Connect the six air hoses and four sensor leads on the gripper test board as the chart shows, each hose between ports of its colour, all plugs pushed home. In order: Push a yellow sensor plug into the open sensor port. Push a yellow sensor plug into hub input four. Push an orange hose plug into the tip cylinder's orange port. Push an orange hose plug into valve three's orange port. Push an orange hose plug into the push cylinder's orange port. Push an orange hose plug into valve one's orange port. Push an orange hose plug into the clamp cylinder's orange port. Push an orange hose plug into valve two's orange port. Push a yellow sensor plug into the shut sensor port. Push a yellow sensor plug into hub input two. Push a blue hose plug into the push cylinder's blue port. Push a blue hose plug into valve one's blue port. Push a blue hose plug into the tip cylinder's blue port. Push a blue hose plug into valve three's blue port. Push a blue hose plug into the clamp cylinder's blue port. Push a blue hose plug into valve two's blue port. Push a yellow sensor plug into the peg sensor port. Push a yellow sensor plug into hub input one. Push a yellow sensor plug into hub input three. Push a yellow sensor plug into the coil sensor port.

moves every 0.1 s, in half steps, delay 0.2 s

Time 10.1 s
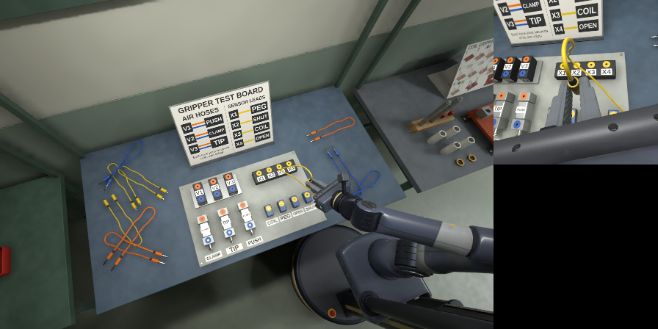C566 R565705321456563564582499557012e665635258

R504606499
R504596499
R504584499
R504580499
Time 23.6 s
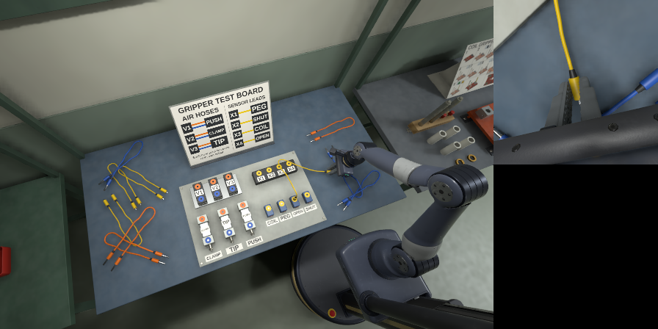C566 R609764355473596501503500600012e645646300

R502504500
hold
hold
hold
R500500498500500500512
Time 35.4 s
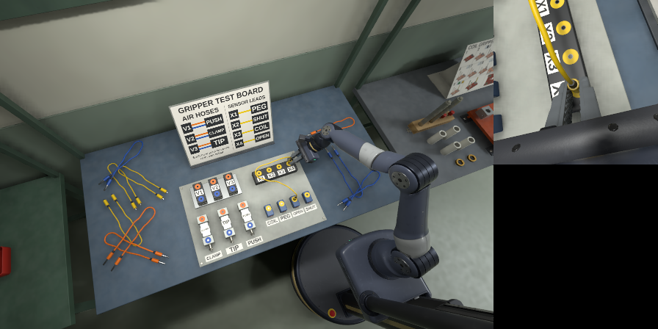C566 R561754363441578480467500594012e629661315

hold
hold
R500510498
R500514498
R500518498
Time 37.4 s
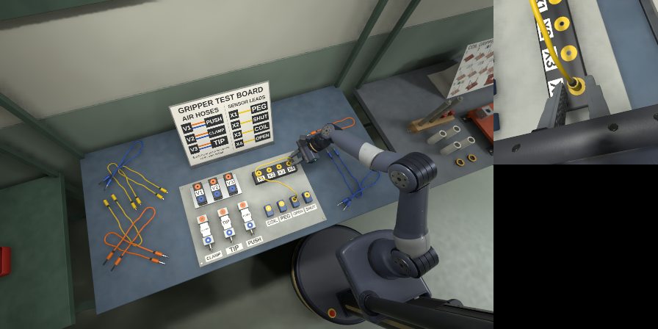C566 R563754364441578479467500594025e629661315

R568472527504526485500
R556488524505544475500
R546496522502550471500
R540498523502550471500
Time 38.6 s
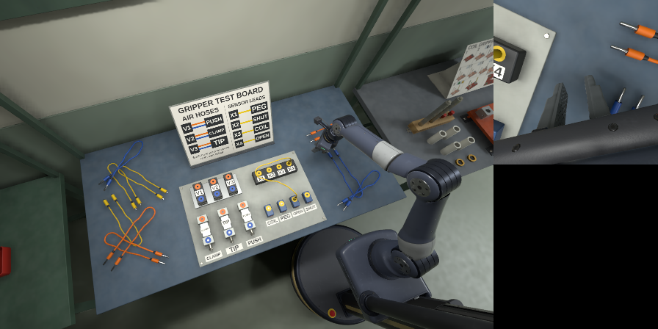C566 R591747379485598509554500584025e635652306

R531500520486556488500
R530502524495558495500
R530502526500560498500
R528500526498562500500
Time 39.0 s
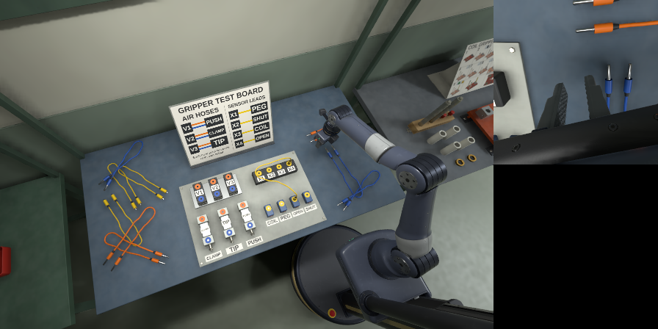C566 R598748384499600500584500555025e633658313

R526500525494558499500
R525502523490556497500
R525502519478554499500
R522500513468550502500
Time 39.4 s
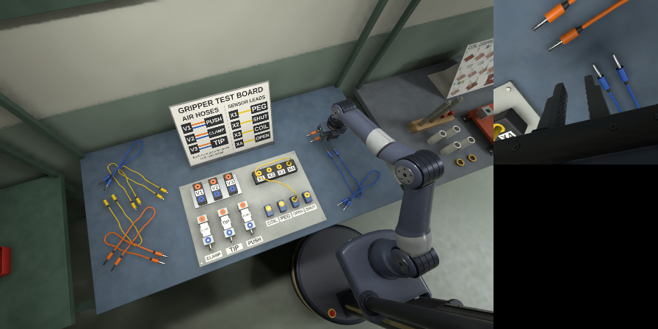C566 R603748389500600497599500512025e635661318

R518500514466548505500
R516498514467548509500
R516498514465548513500
R514498516466548515500
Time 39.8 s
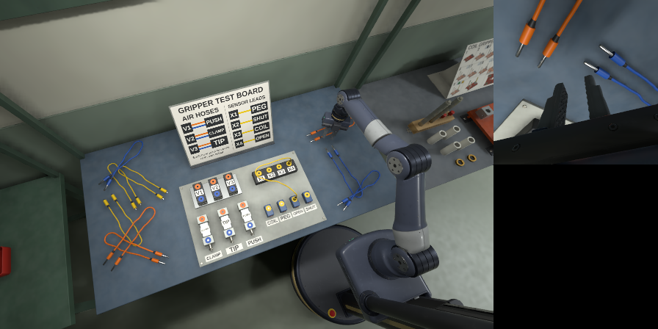C566 R607748393493597475596500474025e637671328

R512498516468548519500
R513498518471550522500
R511498521473550524500
R512500525475550526500
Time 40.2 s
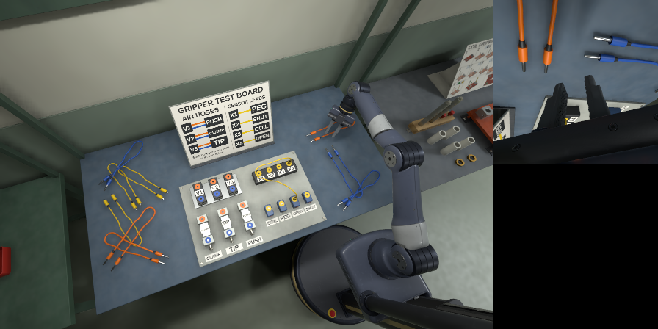C566 R610748397469586459580500440025e643684338

R512502531478548527500
R515508536482544529500
R499526524489528520500
R481540509495514509500
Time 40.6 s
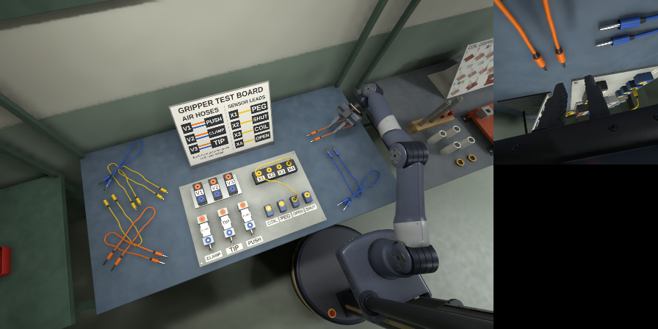C566 R613748403439569462553500415025e653691343

R471538498
R479524491
R489510491
hold
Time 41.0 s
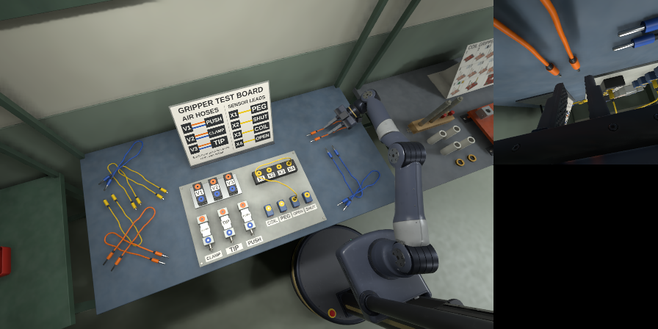C566 R609756406431563465545500410025e655695345

R500498498
hold
hold
hold
hold
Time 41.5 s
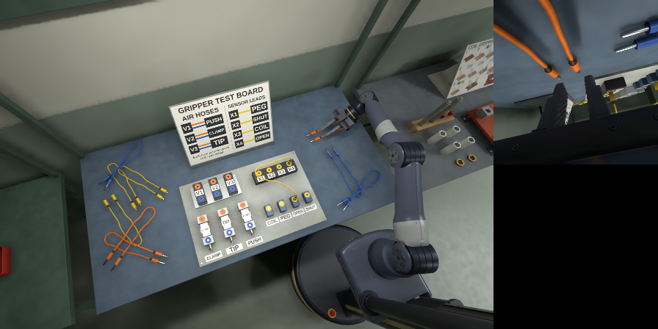C566 R608757405431564466545500410025e654695345

hold
R500498498
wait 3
R493506493500502500500
R484516488
R478522485
R476526485500502500500
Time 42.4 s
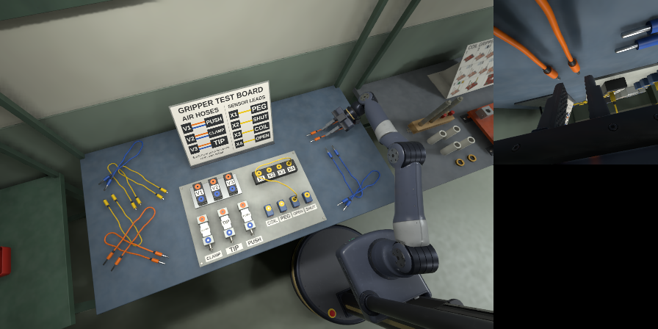C566 R607758404431564466544500410025e654694345

R478526487
R484524490
R491520493
R495512497
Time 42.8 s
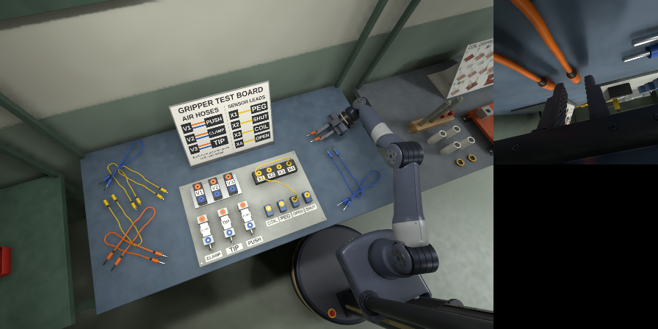C566 R602764401430564467543500410025e651693344

R499506496
hold
hold
R500498498500500500475
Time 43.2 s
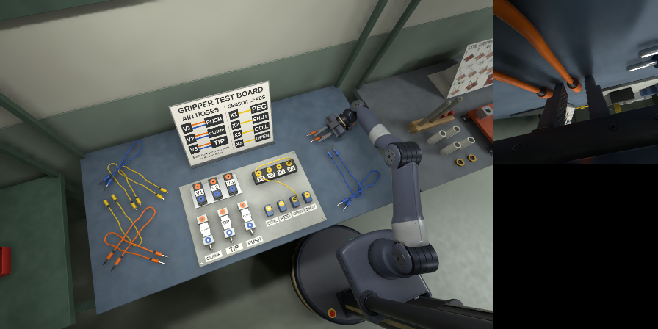C566 R601766401430563467543500410025e651694344

hold
hold
hold
hold
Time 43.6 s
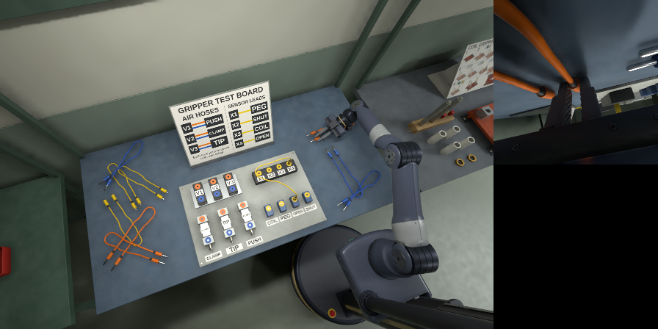C566 R601766401430563467543500410013e651694344

hold
R502478500
R502454500
R502430498502498500500
R499416496503496495500
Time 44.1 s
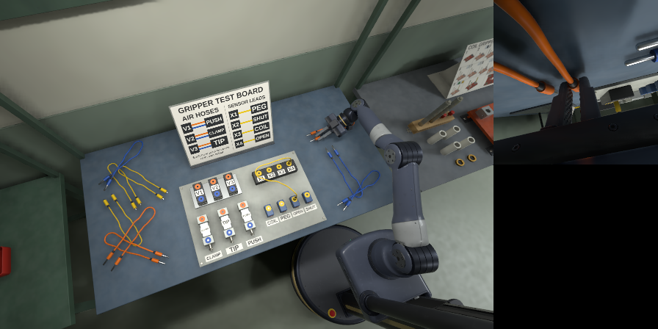C566 R601763401430563467543500410012e651694344

R501414496510484482500
R503424493520470467500
R505438495525464462500
R505448495527462462500
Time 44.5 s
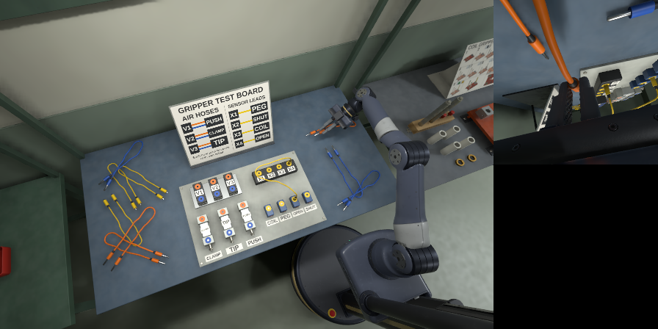C566 R601746400440572465551501414012e649686340

R506452497531462463500
R506452499534464467500
R506452501536464469500
R504450501538462470500
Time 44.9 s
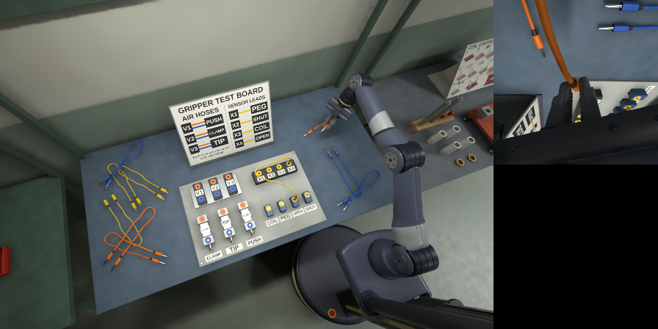C566 R602735400472592471573501431012e641681336

R500446502539460474500
R498440502536458481500
R495430497523452491500
R491422493510446497500
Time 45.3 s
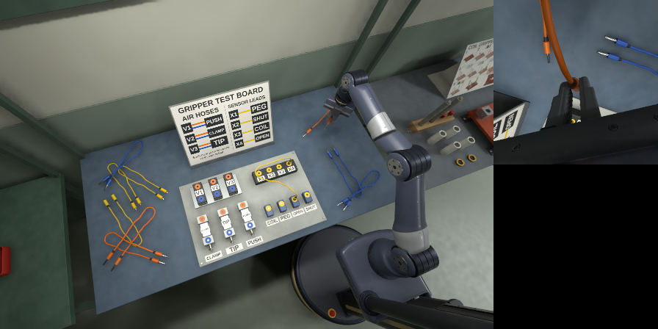C566 R603724400497600494589500455012e635670327

R491422495512446498500
R492428497522450499500
R492430499532454499500
R490434501539456503500
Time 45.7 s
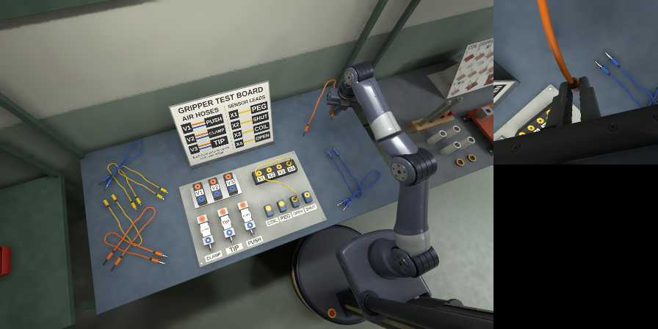C566 R601708400500600506600501493012e634665321

R488436502541458506500
R488434502542458510500
R486434500540458514500
R486434498537462517500
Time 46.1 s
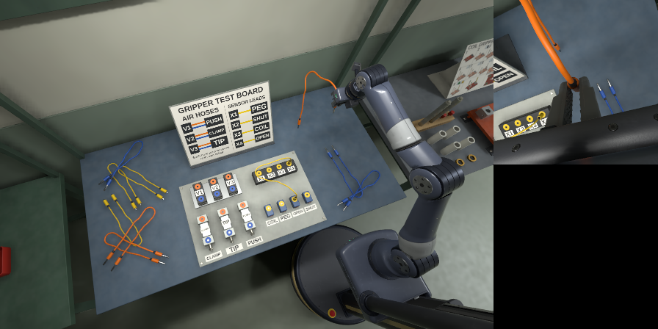C566 R598693400491594533596500527012e638652307

R487434496531468516500
R489438495522474513500
R491466495513484508500
R495496497
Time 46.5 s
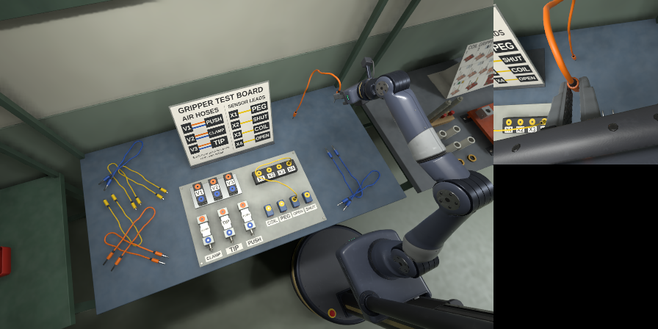C566 R595679400469581550585500552012e645644295

R500504498502498502500
hold
hold
hold
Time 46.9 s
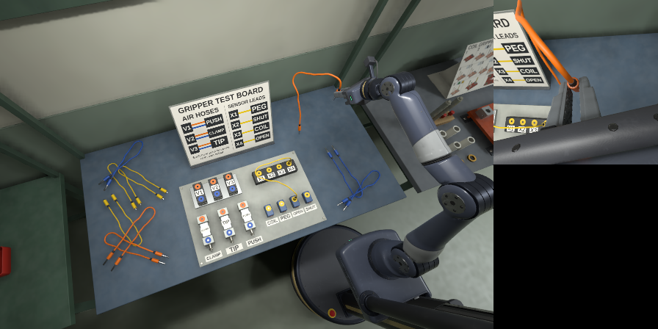C566 R594678399465578552582500557012e646642292

hold
hold
B500504500
B500513500
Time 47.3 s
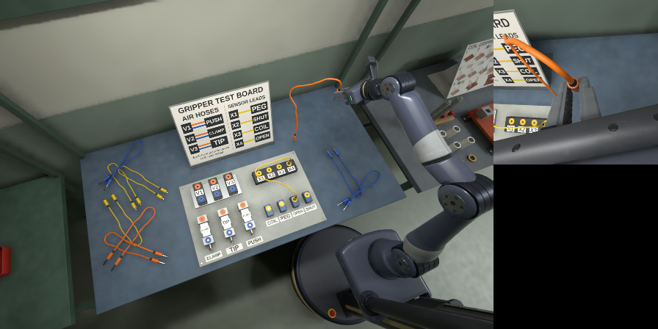C566 R594678399465578552582500557012e646642292

B499525500
B499536500
B499546500
B499553500
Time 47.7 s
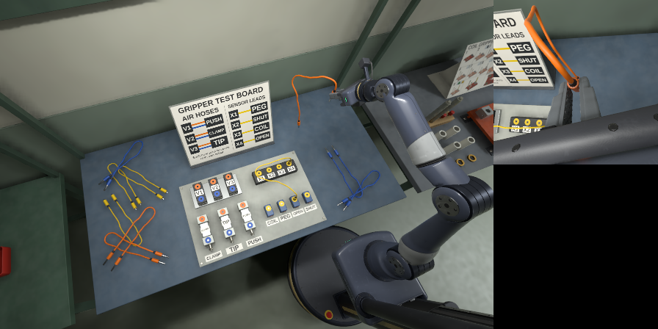C566 R587678397464578552582500557012e641642290

B498559500
B498563501
B498565501
B499565500
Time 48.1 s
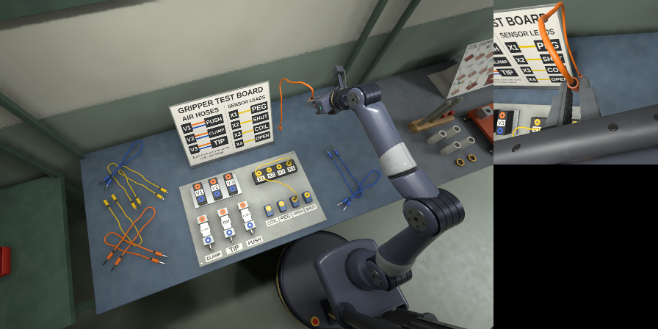C566 R564678388464578552582500557012e620642282

B499561500
B499556500
B498548500
B499540500
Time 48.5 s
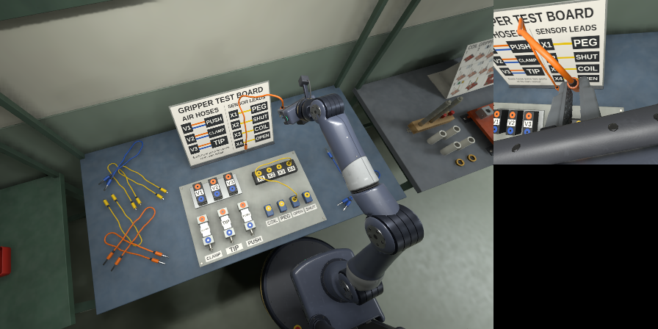C566 R538678378465578552582500557012e594642272

R504498499 B499529501
B500519500
hold
hold
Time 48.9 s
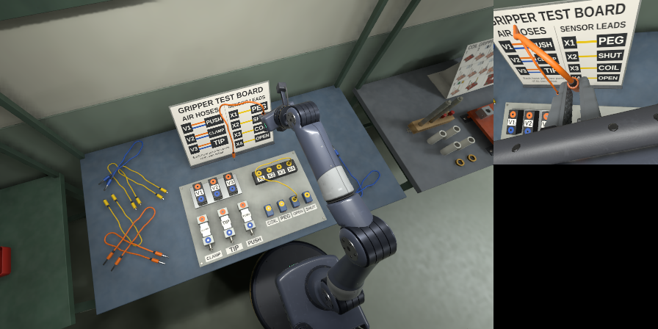C566 R523678372465578552582500557012e577642266

hold
hold
hold
hold
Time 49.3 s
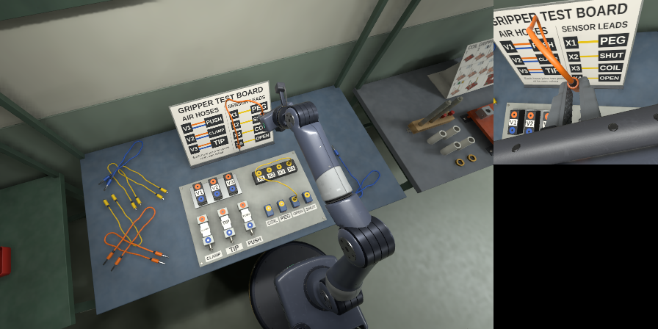C566 R522678372464578552582500557012e575642265

hold
hold
hold
hold
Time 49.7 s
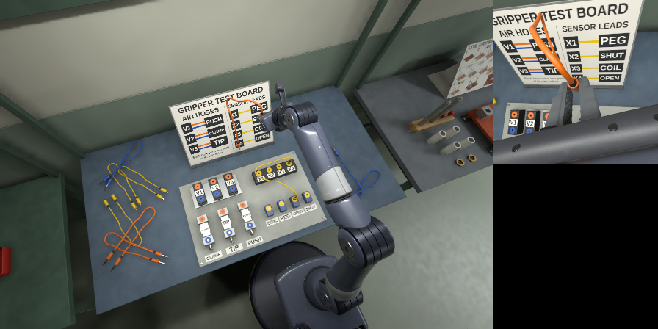C566 R522678372464578552582500557012e575642265

R488490486
R471480470
R455468452
R443462439
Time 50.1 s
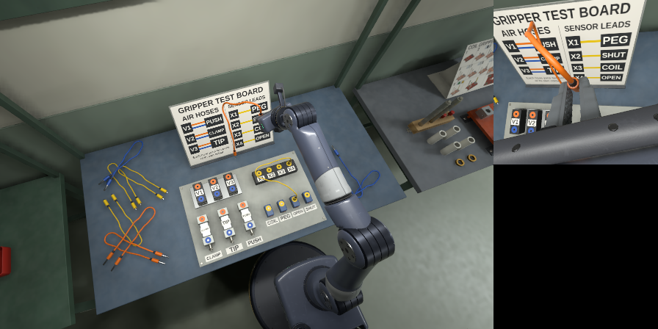C566 R520677371464578552582500557012e575642265

R431460427
R420462416
R415470411
R413480411
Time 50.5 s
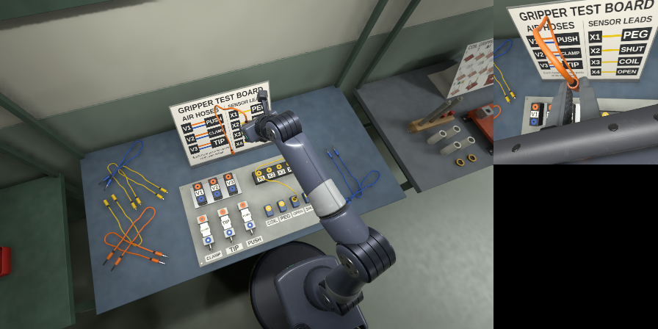C566 R507669357465578552582500557012e573640259

R413488411
R412494409
R412496407
R413498411
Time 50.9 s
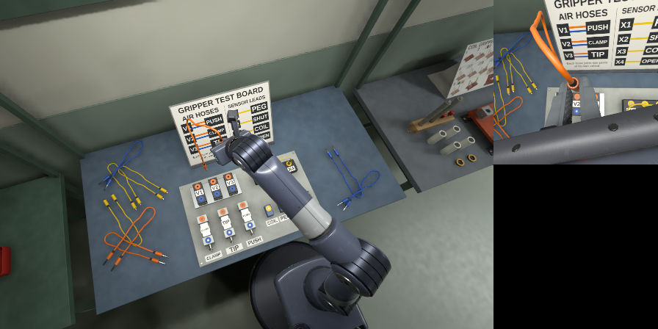C566 R487665337465578552583500556012e569640252

R413500411
R412502409
R412506407
R413512411
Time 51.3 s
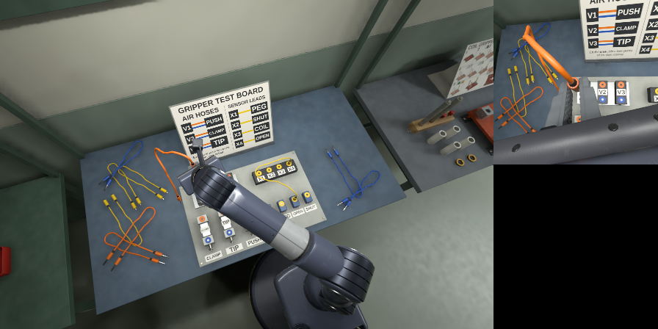C566 R468665317465578552583500556012e561641249

R415522413
R417534415
R422548418
R431564427
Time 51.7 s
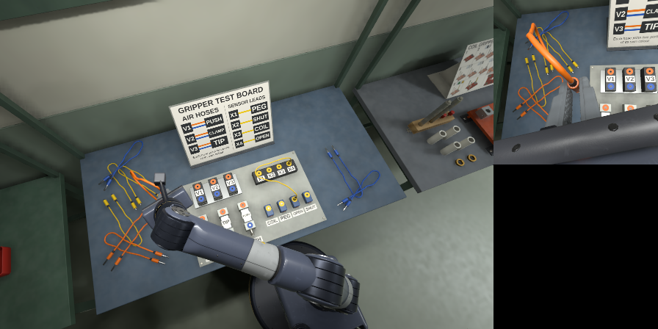C566 R448669298465578552583500556012e548646245

R452586448
R482602472
R529602502498498500500
R568588525
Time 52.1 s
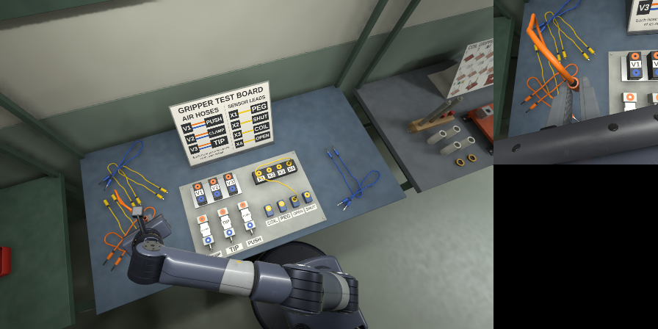C566 R435686284465578552583500556012e538651241

R594572537
R603562540
R609558543
R607554543
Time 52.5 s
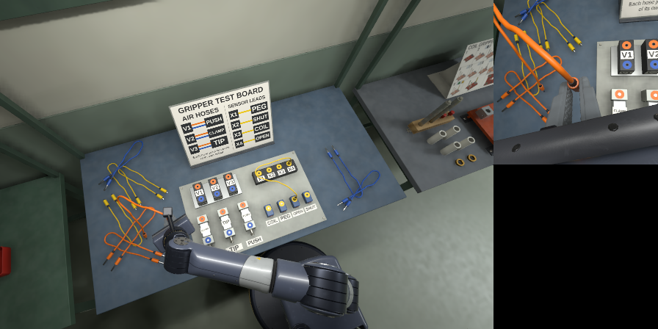C566 R449705290464578551582500557012e549645241

R607556543
R603562542
R592572537
R579580531
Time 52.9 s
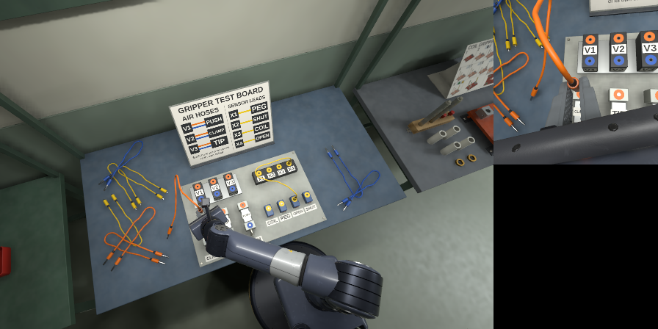C566 R472718299464578551582500557012e564639242

R549578519
R523572507
R508556501
R502536500
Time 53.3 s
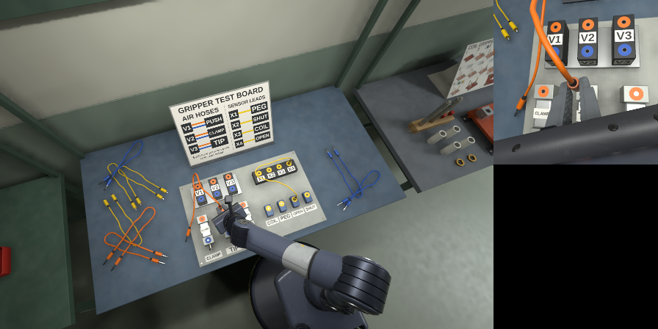C566 R486735305464578551582500557012e567639244

R502518500
hold
R502498500
hold
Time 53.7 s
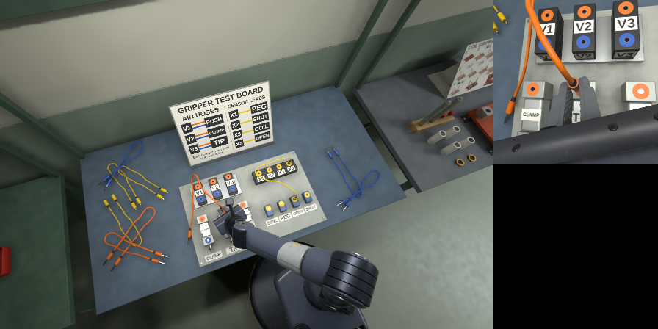C566 R486742305464578551582500557012e562640246

hold
hold
hold
R502498502
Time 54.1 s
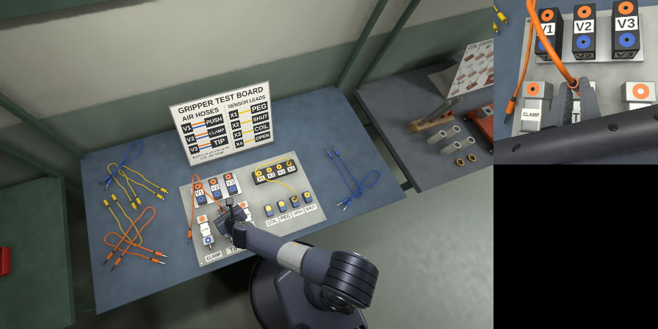C566 R486742305464578551582500557012e562640246

hold
hold
hold
hold
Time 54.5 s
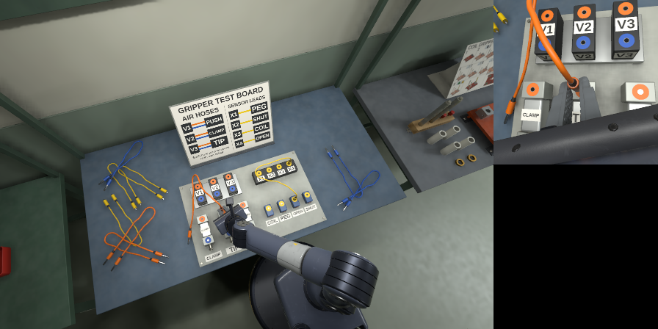C566 R486742306464578551582500557012e562640246

hold
R502502500
R502506502502500502500
R502508502
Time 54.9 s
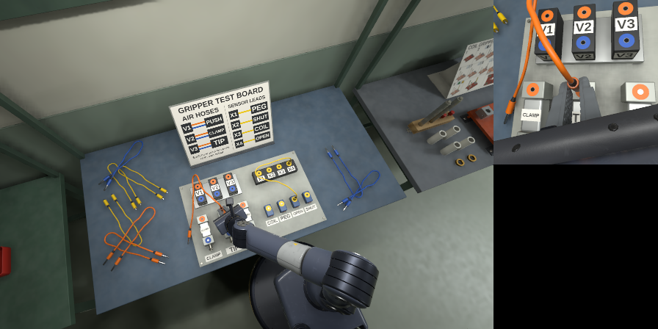C566 R486742306464578551582500557012e562640246

R504510501
R504510501
R502510500
R502510500
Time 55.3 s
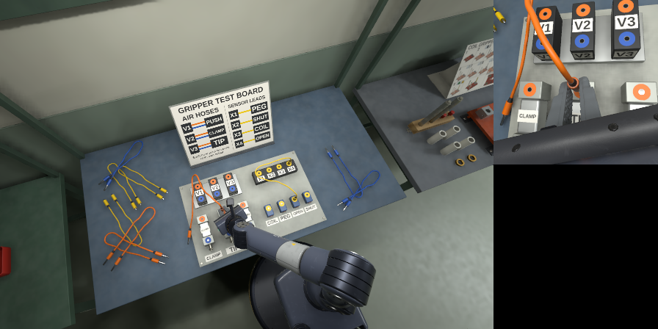C566 R486744306464577552582500557012e561641247

R502508500
R502510500
R502510500
hold
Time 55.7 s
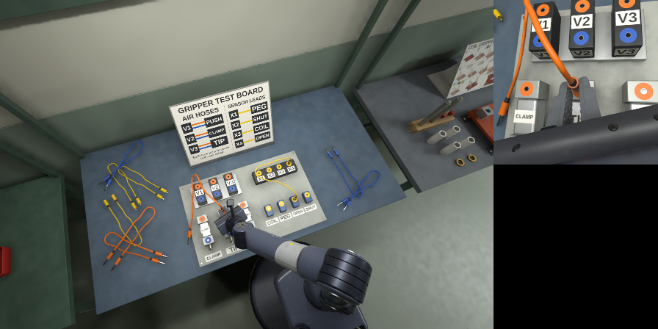C566 R486746306464577552582500557012e560641248

hold
hold
hold
hold
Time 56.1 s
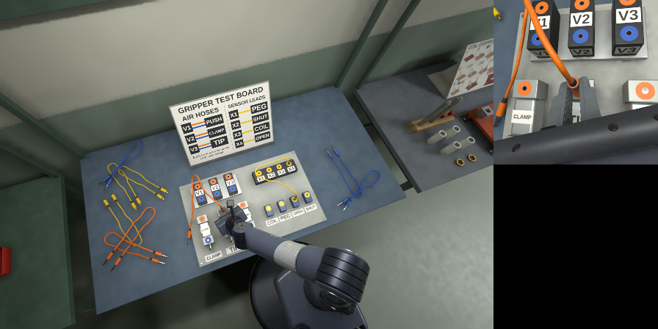C566 R486747306464577552582500557012e559642248

hold
R502506500
R502512500
R502518500
R502522500
R502518500
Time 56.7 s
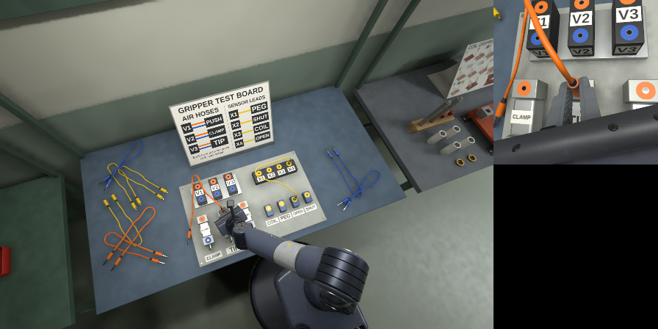C566 R486748306464577553582500557012e558642249

R502524500
R502530500
R502534500
hold
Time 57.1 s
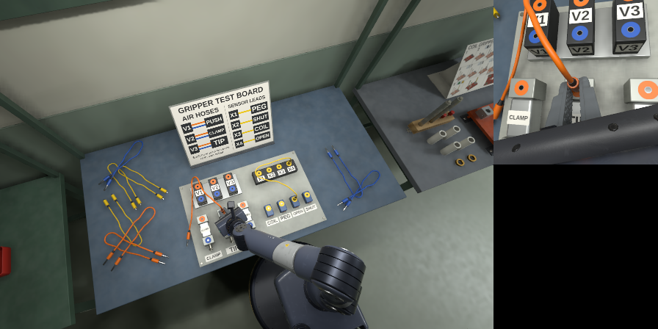C566 R486750306463576554582500557012e557643249

hold
hold
R502508500
R502502500498500498513
